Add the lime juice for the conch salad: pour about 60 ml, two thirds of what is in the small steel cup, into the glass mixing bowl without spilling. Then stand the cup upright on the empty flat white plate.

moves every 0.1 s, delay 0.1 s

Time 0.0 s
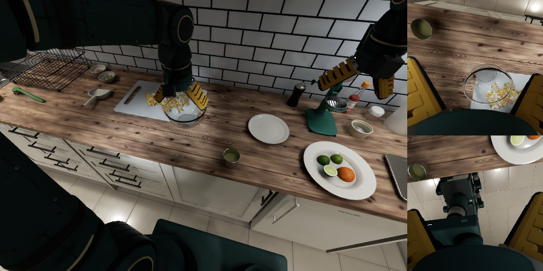C551 R587566337500600500597500474087e575517253 L483581344500600500403500526087e436515276

hold
L504505500498498499500
L512513501495494497500
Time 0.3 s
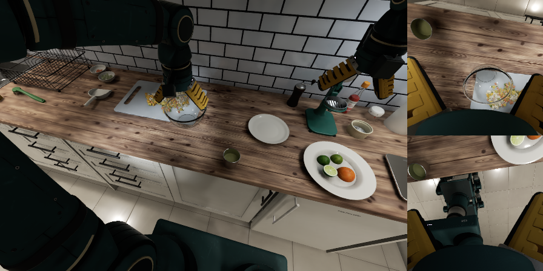C551 R587566337500600500597500474087e575517253 L484582344501600499403501525087e436515277

L518521502492490496500
L522527502490487495500
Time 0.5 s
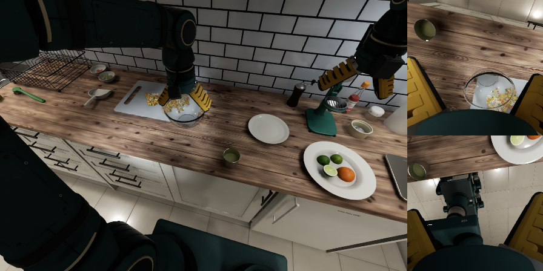C551 R587566337500600500597500474087e575517253 L488586344504600494402505518087e439515281

L523528502489486495500
L522528501488485494500
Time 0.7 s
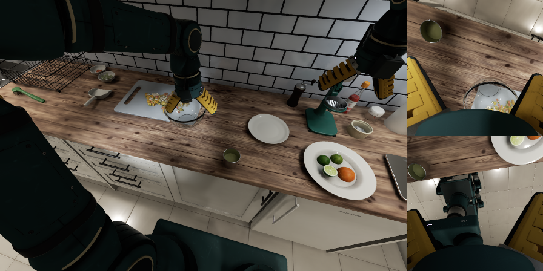C551 R587566337500600500597500474087e575517253 L492592345508599486401509507087e441516287

L521527502488485494500
L520527502489486494500
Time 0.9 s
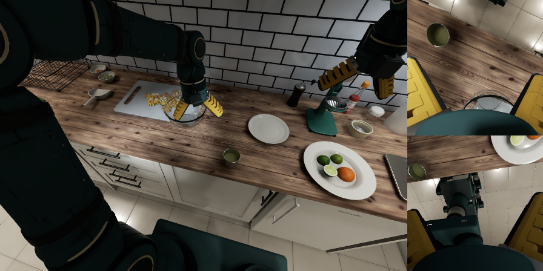C551 R587566337500600500597500474087e575517253 L497598345514597479401514495087e444518292

L520526502489486494500
L519525501489485494500
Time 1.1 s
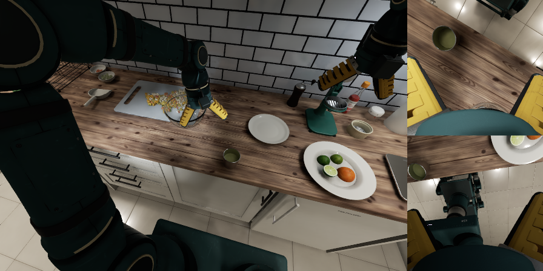C551 R587566337500600500597500474087e575517253 L501604345521594472403517483087e447520297

L518524501489486494500
L517524501489486494500
